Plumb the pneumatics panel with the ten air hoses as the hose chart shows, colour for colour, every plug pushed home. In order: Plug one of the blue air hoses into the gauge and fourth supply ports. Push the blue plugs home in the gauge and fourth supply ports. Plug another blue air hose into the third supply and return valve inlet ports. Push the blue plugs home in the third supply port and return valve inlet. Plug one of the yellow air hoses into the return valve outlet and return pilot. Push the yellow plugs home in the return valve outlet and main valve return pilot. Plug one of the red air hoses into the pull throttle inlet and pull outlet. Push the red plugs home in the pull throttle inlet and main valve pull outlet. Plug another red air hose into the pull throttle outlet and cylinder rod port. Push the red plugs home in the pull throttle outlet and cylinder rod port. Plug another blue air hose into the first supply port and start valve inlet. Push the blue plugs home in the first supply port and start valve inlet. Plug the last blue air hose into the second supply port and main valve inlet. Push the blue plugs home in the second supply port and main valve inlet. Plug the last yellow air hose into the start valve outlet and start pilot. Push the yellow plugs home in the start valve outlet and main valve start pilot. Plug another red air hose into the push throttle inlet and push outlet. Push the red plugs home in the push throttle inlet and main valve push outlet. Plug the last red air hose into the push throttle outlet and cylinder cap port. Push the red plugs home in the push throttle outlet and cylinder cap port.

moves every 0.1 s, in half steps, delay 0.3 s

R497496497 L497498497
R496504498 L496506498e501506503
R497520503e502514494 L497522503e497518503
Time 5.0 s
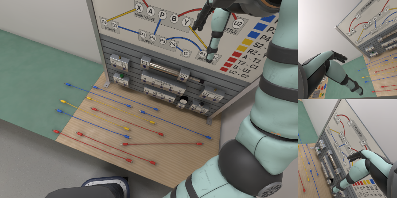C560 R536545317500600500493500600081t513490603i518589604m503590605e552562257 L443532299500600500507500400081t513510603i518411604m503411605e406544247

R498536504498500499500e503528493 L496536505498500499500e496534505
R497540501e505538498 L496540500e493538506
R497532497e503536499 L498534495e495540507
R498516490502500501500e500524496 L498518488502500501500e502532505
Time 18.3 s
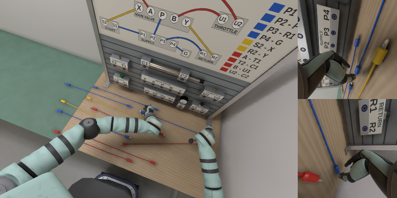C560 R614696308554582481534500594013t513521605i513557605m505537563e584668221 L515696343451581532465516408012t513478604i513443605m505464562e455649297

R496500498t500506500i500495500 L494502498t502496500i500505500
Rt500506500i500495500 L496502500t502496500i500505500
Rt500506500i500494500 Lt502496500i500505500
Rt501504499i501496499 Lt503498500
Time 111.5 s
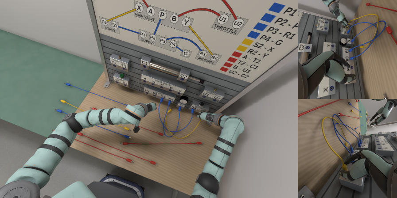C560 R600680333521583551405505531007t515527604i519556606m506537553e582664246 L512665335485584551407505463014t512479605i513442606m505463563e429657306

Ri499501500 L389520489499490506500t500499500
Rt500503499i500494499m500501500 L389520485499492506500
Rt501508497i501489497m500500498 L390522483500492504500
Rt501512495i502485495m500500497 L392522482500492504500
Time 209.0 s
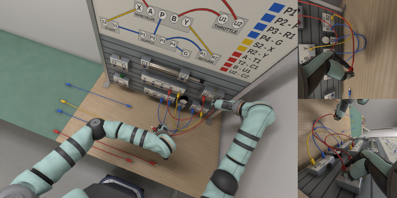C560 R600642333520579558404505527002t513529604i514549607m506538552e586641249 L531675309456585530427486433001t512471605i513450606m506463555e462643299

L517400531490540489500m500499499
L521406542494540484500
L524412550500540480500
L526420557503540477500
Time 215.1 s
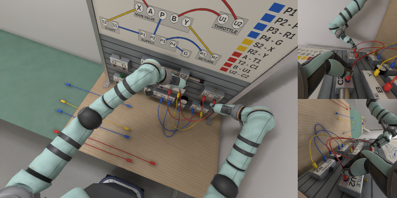C560 R598642329520579558404505527000t513533605i514544606m505537562e589646245 L552625345540579546410525535000t513466606i514454606m505463563e459630303

R496496498t501515494i503484493 Lm500500497
Rt500514495i502485494m500500497 Lt502480493i504519492
Lt502478491i504522490m500500497
R499496502m500500497 L497498503t503475489i505524488m500500497
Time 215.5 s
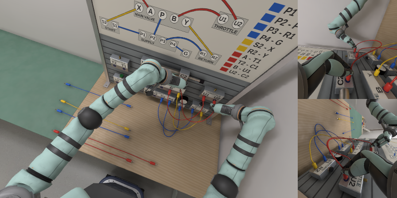C560 R598642329520579558404505527000t514534605i515543605m505537558e589646245 L552625345540579546410525535000t512465606i514456606m505463560e459630303

R500496504 L499498506t503473488i505527486
R501498509t501515494i503484493m500500498 L502498512t503471486i506529484m500500498
R503500514t502518492i504481491m500501498 L502502516t503470485i506531483m500500498
R505502519t502520491i504479490 L502504520
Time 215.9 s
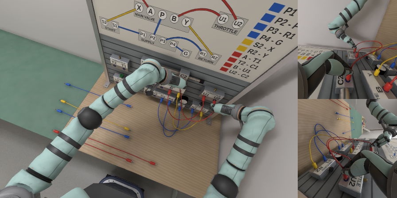C560 R598642329520579558404505527000t513534605i514543605m505537555e588645245 L552625345540579546410525535000t513464605i514455606m505463556e459630303

R506504522t502523490i505476488 L504506526m500499498
R508506523t502525488i505474486 L504506526
R508508523t502529485i505473484 L506508527
Rt502531485 L506510527
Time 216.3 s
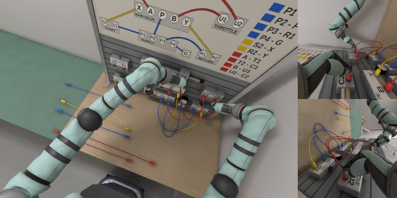C560 R598641330520579558404505527000t514533605i515542605m505538553e587643247 L552624346540579546410525535000t514464605i514455606m505463553e461627302

Ri505473484
hold
Lt501471485
R508506517
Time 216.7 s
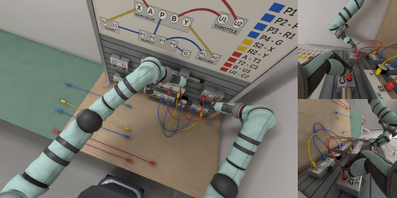C560 R598642331520579558404505527000t515534605i515541605m505538553e587642248 L552624347540579547410525535000t515463605i514456606m505462553e461627301

hold
hold
hold
hold
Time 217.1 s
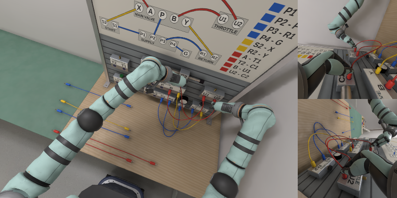C560 R598642331520579558404505527000t515534605i515542605m505538553e587642248 L552624347540579547410525535000t515463605i514456606m505462553e462627301

hold
R505506509t502528486i505473484 L502506510t501472486i506529484
R502506501t500518491i503483491m500499502 L498506504t499483492i503519491m500501503
R500504500t499500498i500502499m500499506 L497504501t498502498i500500498m500500505
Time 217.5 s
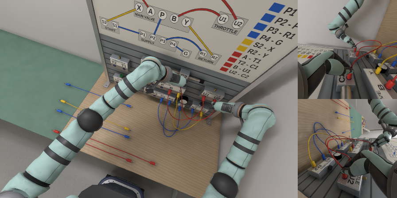C560 R598642331520579558404505527000t515534605i515542605m505538553e587642248 L552624347540579547410525535000t515463605i514456606m505462553e462627301

R500498500t498488499i498514500 L496500500t498514499i499487500m500501508
R497486492t498487500i498516500m500500505 L492488494t498516499i499486499m500500505
R492476483t498487500i498515500m500500502 L486476487t498515500i499486500
R490476478504508500500t500495500i500507500m500500502 L479472478503494499500t499507500i499488500m500500502
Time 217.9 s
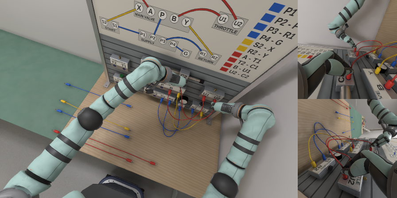C560 R598642331520579558404505527000t514533604i514543605m505537557e588643247 L552625347540579547410525535000t515464604i514455605m505463556e460628302

R487478475511518500500i500501500m500500502 L474472469505486498500t499501500i498490500
R476476470519530502500 L455476463508478497500t500499500
R466472463524540504500t500501500i500498500m500500502e495562472 L433480458509472495500m500500501
R457472464524542506500m500500501e488560477 L412506473508466497500i500503500
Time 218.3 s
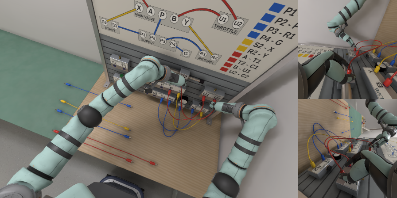C560 R598639329523578558405504531015t512520604i513559605m505537560e590647243 L549624347537579549408524531015t513480604i513441605m505463561e456630304

R451478472521538507500e487550484 L405528494505466498500i501505500
R446486479518534510500 L402542506503468499500i501505500
R446488479516532509500 L404546506501470498500
R443488475514530508500 L403546504501472498500e429552493
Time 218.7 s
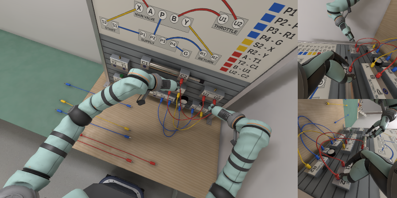C560 R589633320540568562421492561013t513521604i513557605m505536562e589659236 L531623340525574563404525509015t513479604i512439605m505463562e441640308

R439490474509526508500 L401548503500472500500e429552487
R439496476507524509500 L402550506500474500500e428548484
R441500479505526509500 L405552509497474501500
R440504483504526511500e467514527 L408554512496474500500
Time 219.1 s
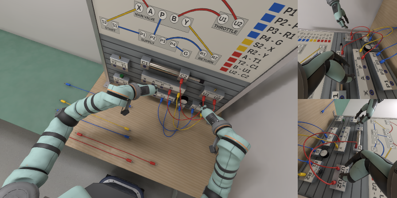C560 R579631316549564559436481575013t513522604i513557605m505536562e586665236 L512633342514573567404527490013t513479604i513442605m505463562e424651307

R437510484502524510500e457516529 L407554514496474500500
R435516485501522509500 L407554514496472500500
R436518486499524508500 L408556512496472500500
R438524488496524509500 L410556516495472502500
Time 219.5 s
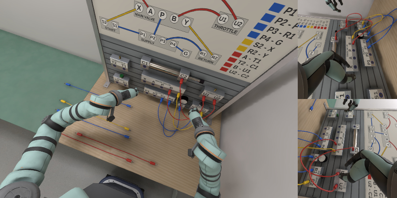C560 R564633311556566550456473585013t513522604i513557605m505536562e579669241 L489646345500574567409527469013t513479604i513442605m505463562e407660302

R437532490496524509500 L411556518494472504500
R438542493493526510500 L412558521492470503500
R438550497492528509500 L415558524490468502500
R442560503490528509500 L421558527489466504500
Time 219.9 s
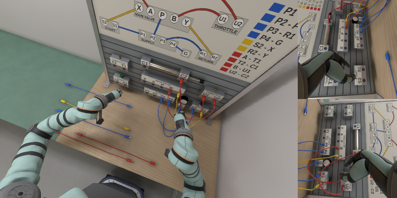C560 R552638309559570540471472592013t513522604i513557605m505536562e564673247 L471658348487576564416526452013t513479604i513442605m505463562e393667293

R447568512487530510500 L423556532489464506500
R456580522485532509500 L431556538488460508500
R465586535483534508500e458506501 L443554545486458507500
R484582552481534509500e471488516 L461544555485458509500
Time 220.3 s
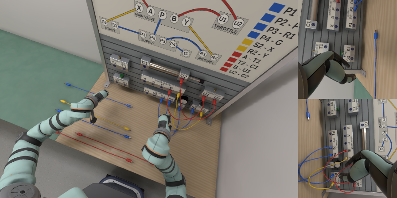C560 R537653309560578519498478598013t513522604i513557605m505536562e545680248 L449673355469581550432518429013t513479604i513442605m505463562e386670287

R501572564479532508500 L480536557487458510500
R508552558484524506500 L495522546490466509500
R511528544489516504500e504462530 L504510532492478508500
R510510522495508502500 L505500513496490505500
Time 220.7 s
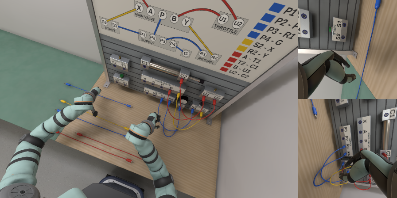C560 R532672320557582491525494597013t513522604i513557605m505536562e536678251 L438685366451583528458506409013t513479604i513442605m505463562e395672290

L506494501
hold
hold
L501496498
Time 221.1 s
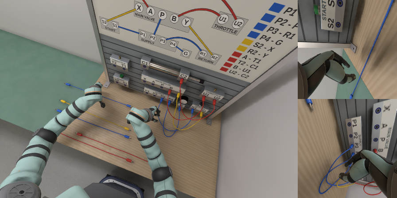C560 R534677326555581481533500594013t513522604i513557605m505536562e536674255 L438687371446582519468500405013t513479604i513442605m505463562e401671293

hold
R501496498
hold
hold
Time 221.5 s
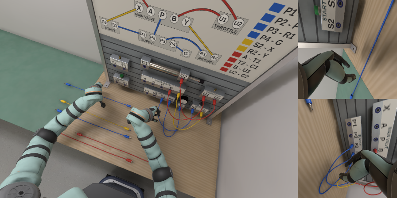C560 R534676326555582482532499595013t513522604i513557605m505536562e536674255 L438686371446582519467501406013t513479604i513442605m505463562e401671293

hold
R503498497 L503496497
R505498498
hold
R502496496
hold
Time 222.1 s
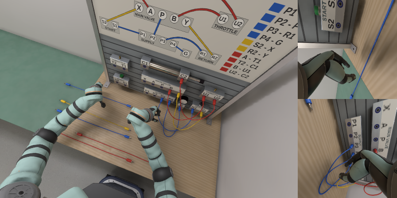C560 R534676326554582482532499595013t513522604i513557605m505536562e537674255 L439686371446582519467501406013t513479604i513442605m505463562e402671294

hold
B500503500
B500512500
L499496497501498498500 B500525500
B501538500
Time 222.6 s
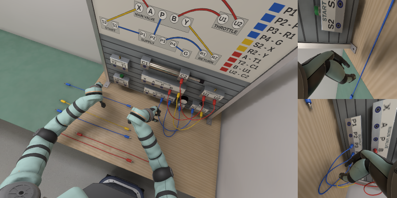C560 R534676326554582482532499595013t513522604i513557605m505536562e536674255 L438686371446582519467501406013t513479604i513442605m505463562e401671294

B501548500
B501555500
B501559501
B500559501
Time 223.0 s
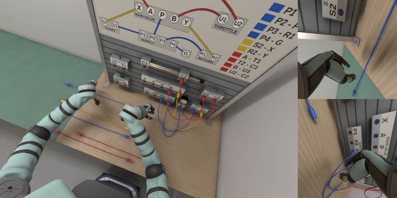C560 R516676333554582482532499595013t513522604i513557605m505536562e521674261 L421686377446582519468501405013t513479604i513442605m505463562e387671299

B500554500
B501547500
L506494496 B501537500
B500525500
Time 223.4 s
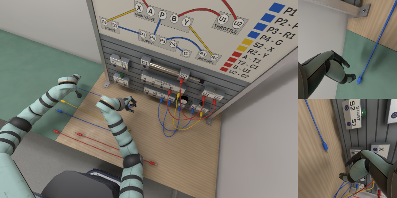C560 R494676340555582482532499595013t513522604i513557605m505536562e498674270 L399687385447582519468501405013t513479604i513442605m505463562e363671308

B500511500
hold
hold
hold
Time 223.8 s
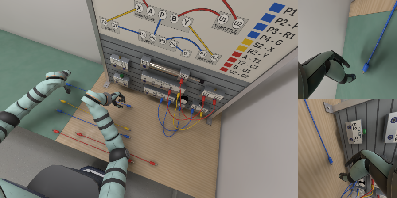C560 R483676345555582482532499595013t513522604i513557605m505536562e487674274 L388687390447582519468501405013t513479604i513442605m505463562e352671312

L494500499500500500500
hold
hold
L503494497
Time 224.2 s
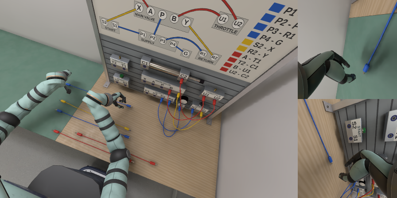C560 R485676344554582482532499595013t513522604i513557605m505536562e487674274 L389686389446582519468501405013t513479604i513442605m505463562e352671312

hold
hold
R505494509503500499500 L501482498
R512496523505498498500 L502468496
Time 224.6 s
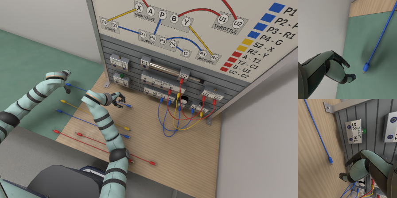C560 R485676344554582482532499595013t513522604i513557605m505536562e487674274 L389686389446582519468501405013t513479604i513442605m505463562e352671312

R521518537 L506476496
R524538545502500501500 L508492497
R521542533499502502500 L506510496
R513536516497500503500 L502522496
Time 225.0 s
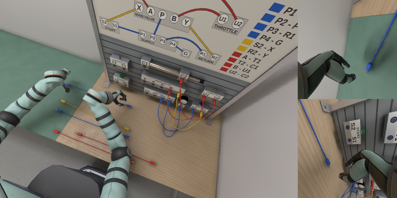C560 R487678350556581484532497595013t513522604i513557605m505536562e491670276 L390682389446582519468501405013t513479604i513442605m505463562e353671313

R505520504 L500516496
L502502496
R502498496
hold
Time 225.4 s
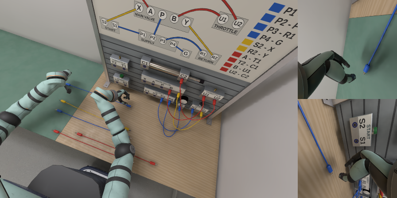C560 R490686355555582482532499595013t513522604i513557605m505536562e493668277 L390686389446582519468501405013t513479604i513442605m505463562e353672312

hold
hold
hold
hold
hold
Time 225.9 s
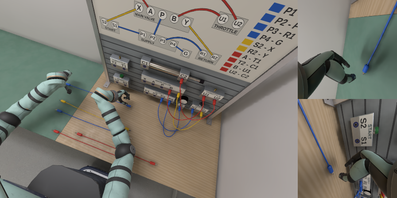C560 R490686355555582482532499595013t513522604i513557605m505536562e493668277 L390686389446582519468501405013t513479604i513442605m505463562e353672312

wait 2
R502514496 L503514493
R503534493 L505534489500498500500
R505544493e514510493 L506544487500496500500
R505544493e514506493 L507544490500496500500
R504534495 L505532493
R502520496t500502500i500499500 L502520496t500499500
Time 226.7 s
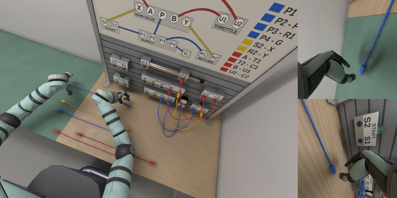C560 R490693354555582482532499595013t513522604i513557605m505536562e495670276 L391693387446582518469501405013t513479604i513442605m505463562e353675310

R500510496t500504500i500496500 L500510496t500496500i500503500
R500504496t500504500 L502502496
Rt500504500i500496500 L501500498
R503500499t501504500i500496500 Lt501496500i500503500
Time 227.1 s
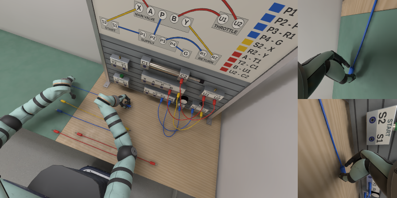C560 R490699354555582482532499595012t513522604i513557605m505536562e495671275 L391699387446582518470501404013t513478604i513442605m505463562e353676309

Rt501504500i500496500
Rt501504500i501495500 Lt501496500
Rt501505500i501495500 Lt501496500i500503500
Rt501500500 Lt501496500i500503500
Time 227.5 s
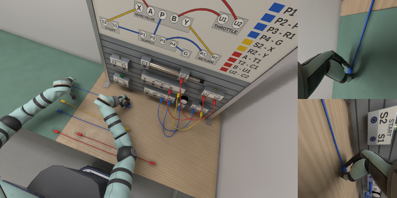C560 R490699354555582482532499595006t512526604i513553605m505536562e495671275 L391699387446582518470501404008t511475604i513445605m505463562e353676309

Rt501505498i501494498 Lt501495500i500504500
Rt502510497i502489496m500500498 Lt501495500i500504500
R502498496499498502500t502514495i503486494m500500497 L501496498t501500500
R498480495497492501500i502486495 L507478494497508503500t502495498i501505498
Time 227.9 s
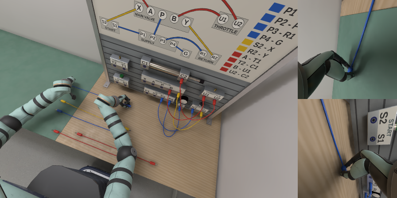C560 R490699354555582483532499595004t512528605i513551606m505536562e495671275 L392699387446582518470501405004t511471605i513446605m505463562e353676309

R493456495497484503500m500500497 L515454491492520503500t502490496i502510496m500500497
R492428492493474506500t501509497i501491497 L531428485488530502500i501508497e498470521
R496410489491466507500t500508498i501492498m500500497 L547412477484540502500t501492497i501506498
R505410489491464505500t501509497i502490497e536474507 L563410475484544502500t501491497i501508498m500500497
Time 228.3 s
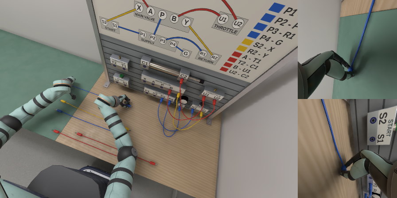C560 R490696354555582484528500596002t513529604i513550605m505537559e497671275 L393696387446582519466499406002t512470605i513448605m505463562e353675310

R512420488493464506500t501511497i502489496m500500497e543472507 L575418473485542500500t501490497i502510497
R518428488492464508500t501512496i502488495e542474503 L584428471486542498500t501489496i502511496m500500497
R520436489492464508500t502514496i502487495m500500498 L590438469488540497500t501488496i502512496
R524444489495464507500t502514495m500500498 L592446468489538495500m500500498
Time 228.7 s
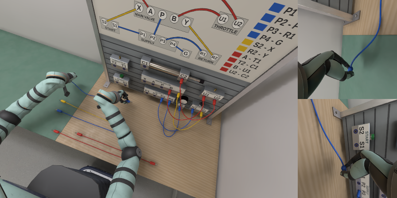C560 R490679353554584493502507600002t512529604i513550606m505537556e504667275 L404679382452584526439489421001t512469604i513448605m505463558e357667316

R529450489498466506500m500501498 L594452469491538496500m500500498
R531458489500466504500 L599458468493538495500m500500498
R533464490500464504500 L601464467496538494500t501489496i501511496m500500498
R534472491500462504500 L601470467499538493500t501488496i501512496
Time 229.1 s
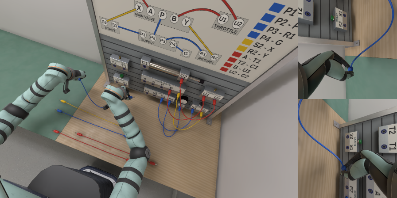C560 R494666351550586505474510596002t512529604i514550605m505537554e513663274 L424667376462587531418484444001t512469604i514448605m505463556e369661321

R537480494503462503500 L600478469499540491500m500499498
R538490497506460502500 L601490474504542491500i502512496m500499499
R539502500506456501500 L602502476507542490500
R540522504507454499500 L595520482508544491500e553514484
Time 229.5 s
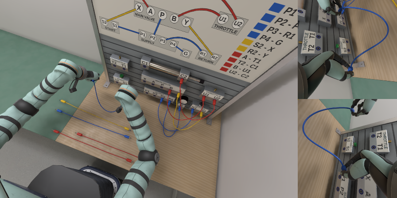C560 R501659350544588519447508585002t512529604i514550605m505538553e522661270 L447660370476589538405487471001t512469604i513448605m506463553e382656323

R537542510510452498500 L585540489513546490500e544522480
R532564516511452496500 L568562499515546491500e527528479
R524576519509454493500 L549576508516542494500
R515568515507464494500 L526570511513532495500
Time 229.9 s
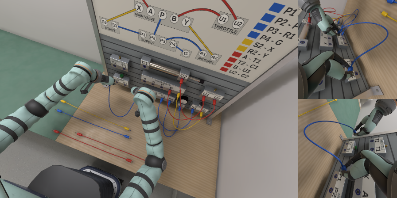C560 R510663352534586537422505562002t512529604i514550605m505538553e527665264 L470663366496588547400493504001t512469604i513448605m506462553e393658320

R509550510506478496500 L510552511509520495500
R500526504503490497500 L499528506505510498500
R498504499t502511496i502489496 L498508499t501492498i501508498
Rt502507498i501493498 Lt502495499i501505499
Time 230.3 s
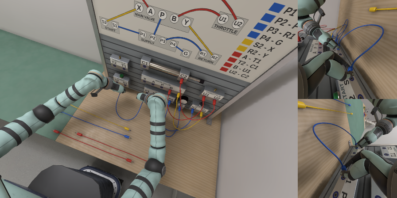C560 R515678356523583551407504536002t512529604i514550605m505538553e526669261 L481678368513583554405495531001t512469604i513448605m506462553e395663317

Rt501506498i500494498m500500501 Lm500501501
Lt501495498
Lm500500502
Rm500500501
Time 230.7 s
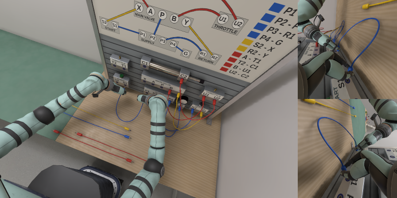C560 R515680357523582553406505533003t513529604i514550605m505538553e526670261 L481680369515582555406495533002t512470604i513448605m506462553e395663317

L496496498
hold
hold
R496496498 L496496498
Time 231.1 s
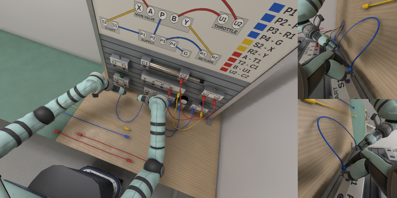C560 R515680357523582553406505533003t513529604i513550605m505538554e526670261 L481680369515582555406495533002t512470604i513448605m506462554e395663317

R496496500 L494496498
hold
hold
hold
